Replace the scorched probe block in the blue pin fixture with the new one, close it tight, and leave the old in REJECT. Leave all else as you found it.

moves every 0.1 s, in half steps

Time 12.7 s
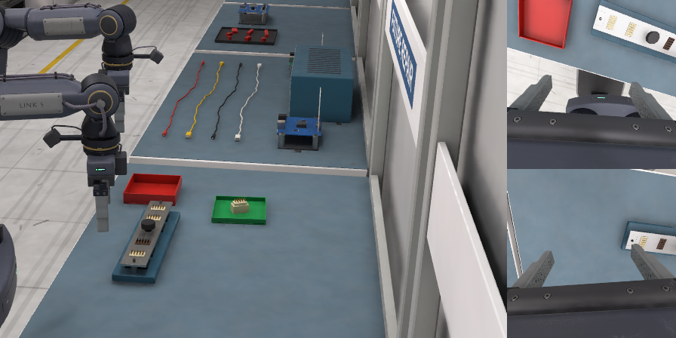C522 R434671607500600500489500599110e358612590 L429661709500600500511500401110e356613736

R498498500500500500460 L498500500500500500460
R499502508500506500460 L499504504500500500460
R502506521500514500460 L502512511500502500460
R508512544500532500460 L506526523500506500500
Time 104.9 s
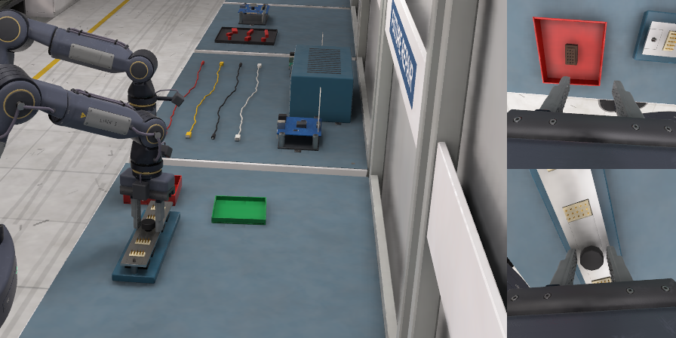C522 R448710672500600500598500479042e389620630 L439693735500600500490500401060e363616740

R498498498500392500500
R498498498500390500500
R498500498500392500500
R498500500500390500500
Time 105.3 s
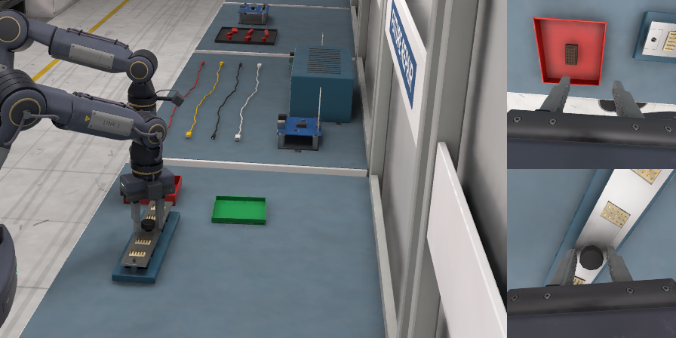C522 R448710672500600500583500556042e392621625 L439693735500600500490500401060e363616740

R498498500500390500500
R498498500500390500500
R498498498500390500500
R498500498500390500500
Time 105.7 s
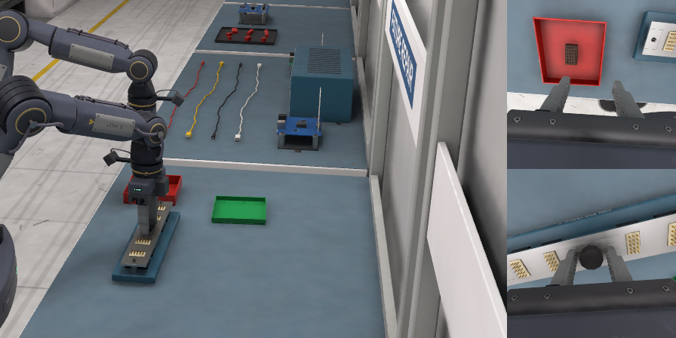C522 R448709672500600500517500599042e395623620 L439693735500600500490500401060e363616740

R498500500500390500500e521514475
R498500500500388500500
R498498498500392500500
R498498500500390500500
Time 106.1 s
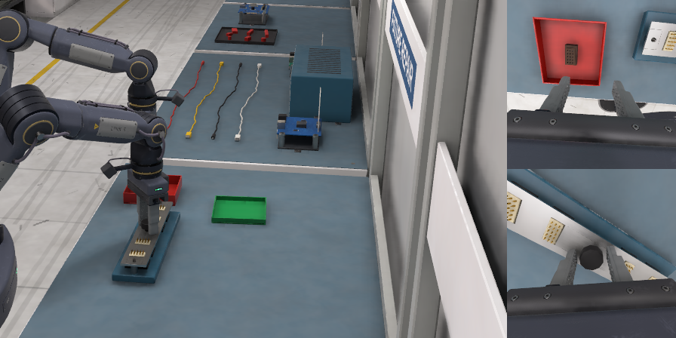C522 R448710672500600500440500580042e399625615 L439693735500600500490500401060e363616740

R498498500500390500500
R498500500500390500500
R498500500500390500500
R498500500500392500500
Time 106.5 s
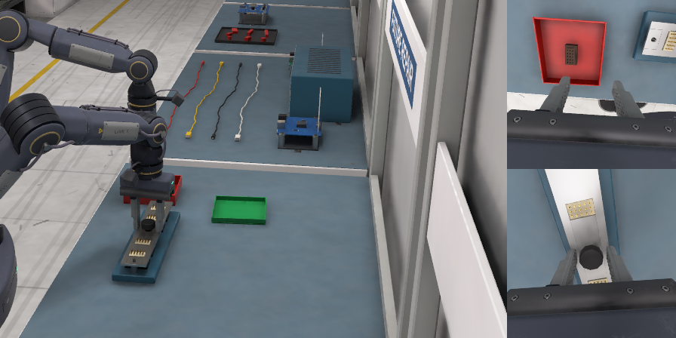C522 R448710672500600500401500512042e403628612 L439693735500600500490500401060e363616740

R498498498500390498500
R498498498500390498500e520522479
R498498500500390500500
R500500500498390500500
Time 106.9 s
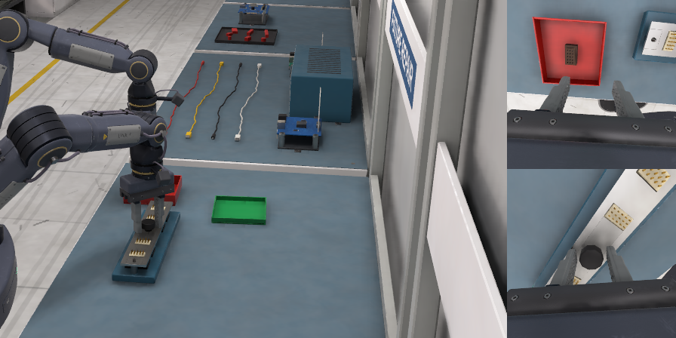C522 R448710672500600500423500436042e406633607 L439693735500600500490500401060e363616740

R500498500500392500500
R496498499500390500500
R498500498500390500500
R498500498500396500460
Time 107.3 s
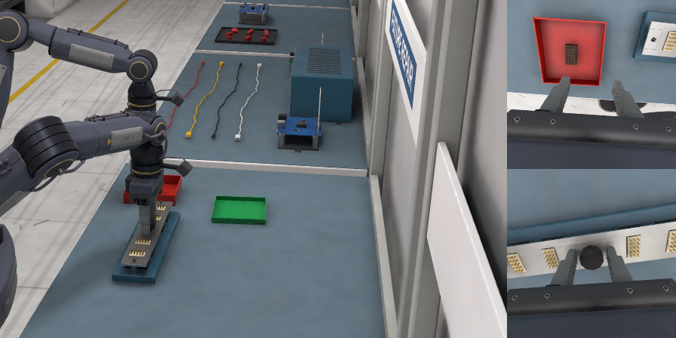C522 R448710672500600500493500400042e410636605 L439693735500600500490500401060e363616740

R498498500500426500500
R498498500500464500500
R498498500500486500500
hold
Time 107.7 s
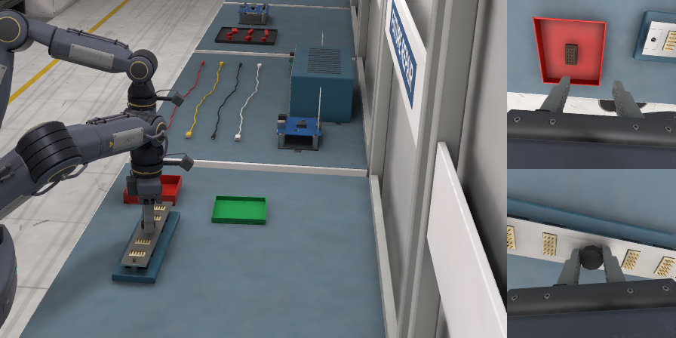C522 R448710672500600500520500402030e411638604 L439693735500600500490500401060e363616740

hold
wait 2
R498500500500546498500e498496502
R498500500500592498500
R498500500500610500500
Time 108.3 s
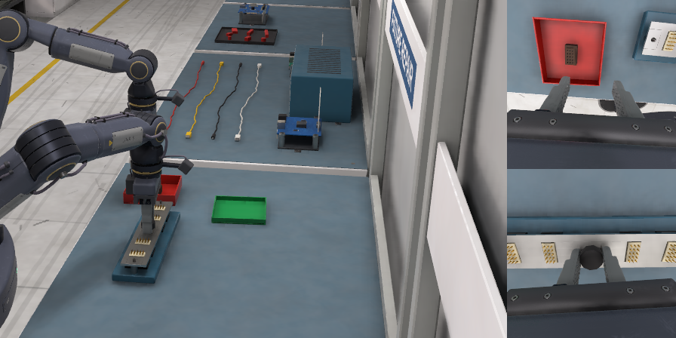C522 R448710672500600500488500401030e410637604 L439693735500600500490500401060e363616740

R498500500500612500500
R498500500500610500500
R498500500500610500500
R498500500500610498500
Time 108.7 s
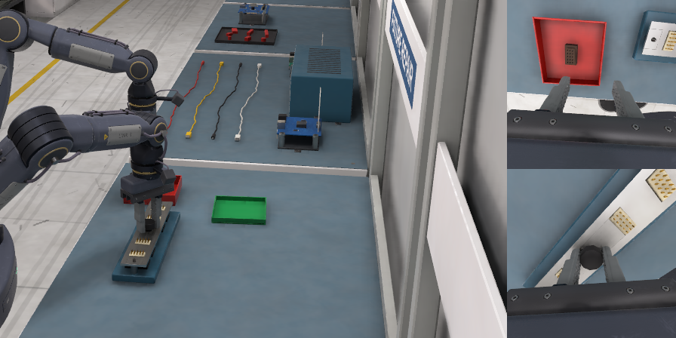C522 R448710672500600500419500442030e406632608 L439693735500600500490500401060e363616740

R498500500500610498500
R498500500500612498500
R498500500500612498500e489488514
R498500500500610498500
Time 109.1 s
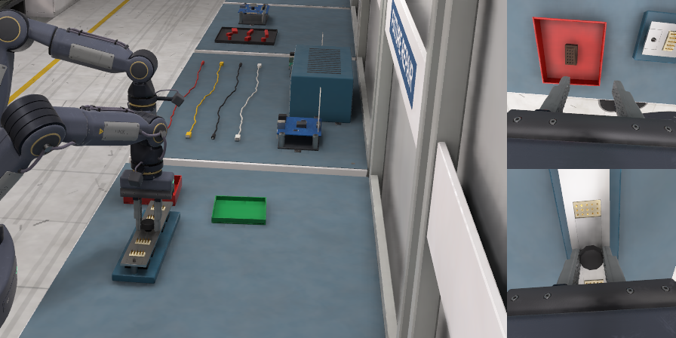C522 R448710672500600500402500519030e403629611 L439693735500600500490500401060e363616740

R498500500500610498500
R498500500500612498500
R498500500500610498500
R498500500500610498500
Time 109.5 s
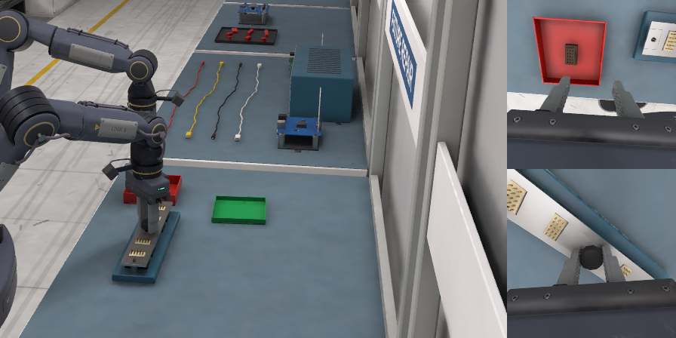C522 R448710672500600500447500585030e399625615 L439693735500600500490500401060e363616740

R498500500500610500500
R498500500500610500500
R500500500500606500500
R498500500500584500500
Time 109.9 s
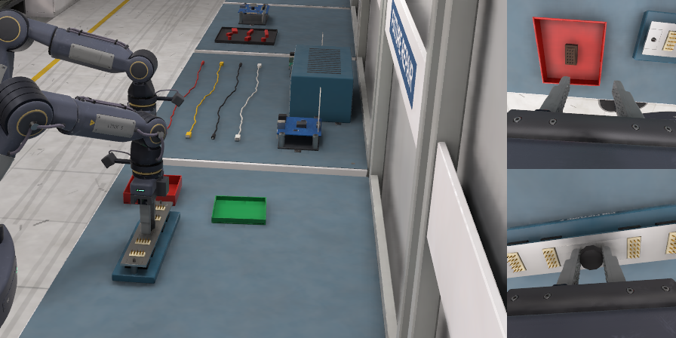C522 R448710672500600500525500597030e396623620 L439693735500600500490500401060e363616740

R498498500500554500500
R498498500500542500500
R498498500500540500500
R498498500500540500500
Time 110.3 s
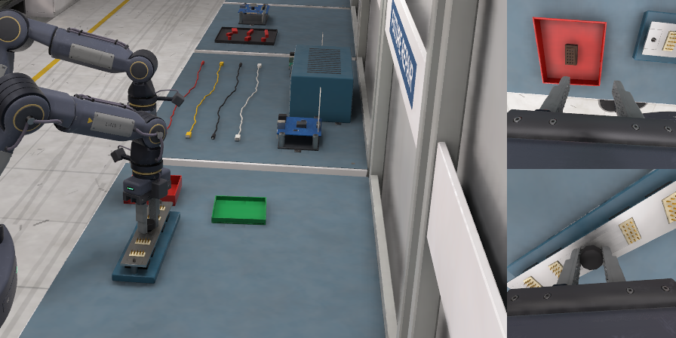C522 R448710672500600500557500582030e394622622 L439693735500600500490500401060e363616740

R498498500500540500500
R498498500500540500500
R498498500500540500500
R498498500500540500500
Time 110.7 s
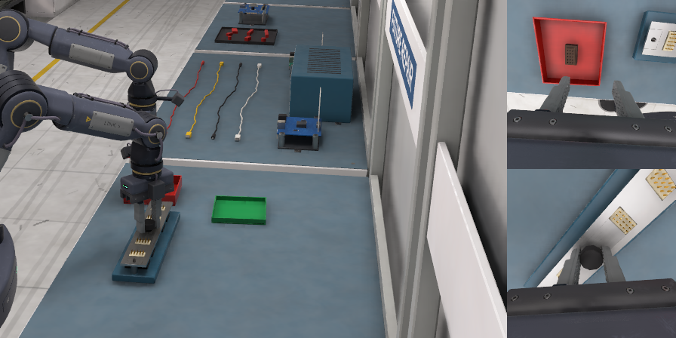C522 R448710672500600500578500562030e393621624 L439693735500600500490500401060e363616740

R498498500500538500500e499500504
R498498500500530500500
R498498500500520500500
R498498500500514500500
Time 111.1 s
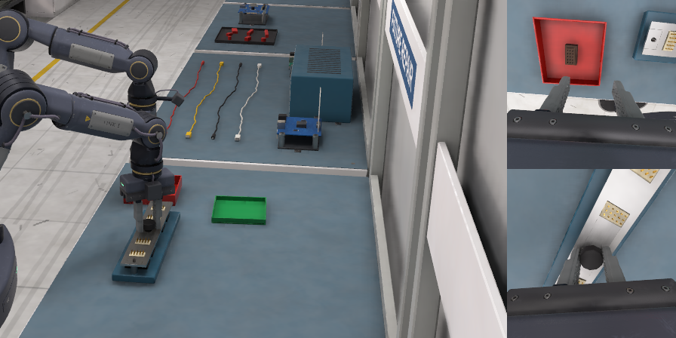C522 R448710672500600500590500545030e392621625 L439693735500600500490500401060e363616740

R498498500500514500500
R498498500500496500500
hold
hold
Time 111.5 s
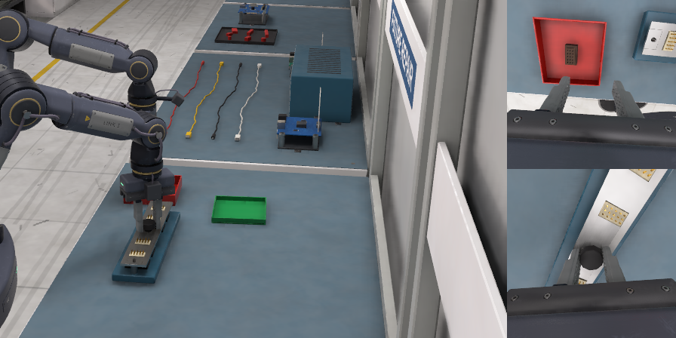C522 R448710672500600500590500543030e392621625 L439693735500600500490500401060e363616740

hold
hold
R498498498500498500521
hold
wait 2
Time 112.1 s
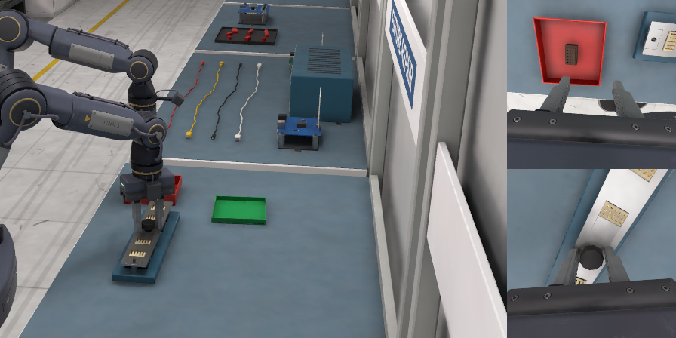C522 R448710672500600500590500544044e392621625 L439693735500600500490500401060e363616740

hold
R498500500
R498494500500500500540
R498482500500500500540
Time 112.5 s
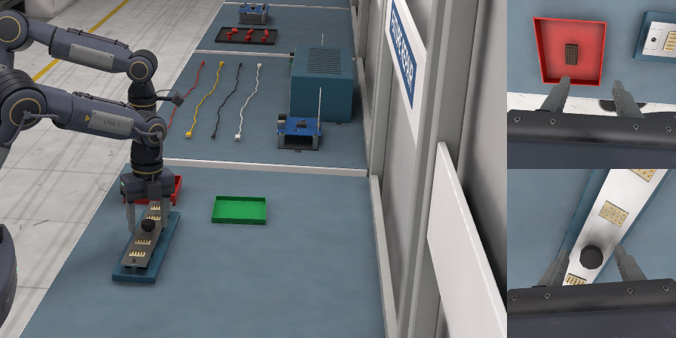C522 R448709672500600500590500544072e392621625 L439693735500600500490500401060e363616740

R498462500500500500535
R498438500
R498418498
R498412498
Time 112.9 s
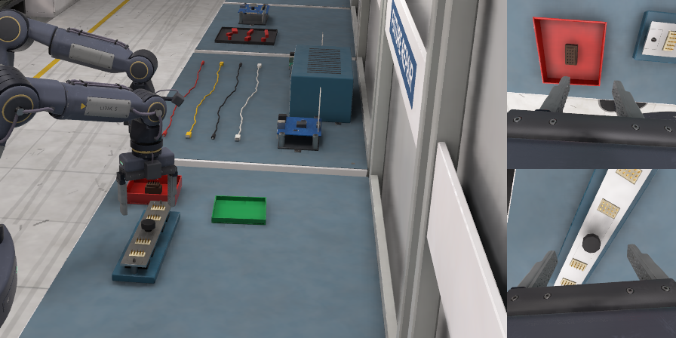C522 R448695672500600500590500544100e389619623 L439693735500600500490500401060e363616740

R498424500
R498448500
R498472500
R498486500
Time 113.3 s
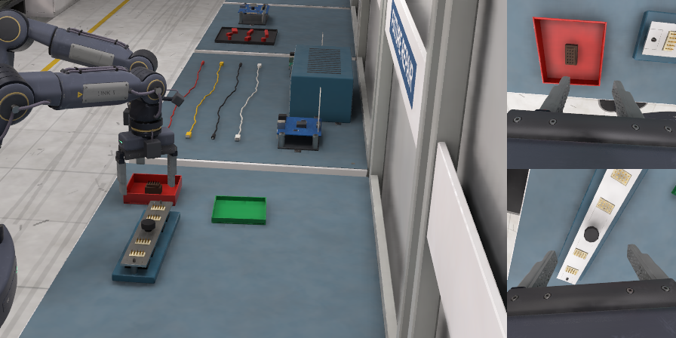C522 R448685672500600500590500544100e387618623 L439693735500600500490500401060e363616740

hold
hold
R498500498
hold
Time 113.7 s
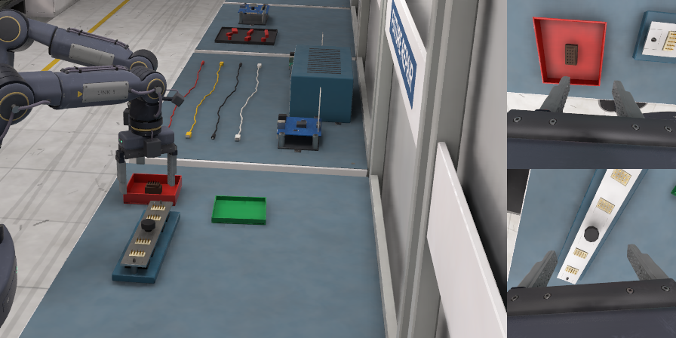C522 R448685672500600500590500544100e387618623 L439693735500600500490500401060e363616740

hold
R498500498
hold
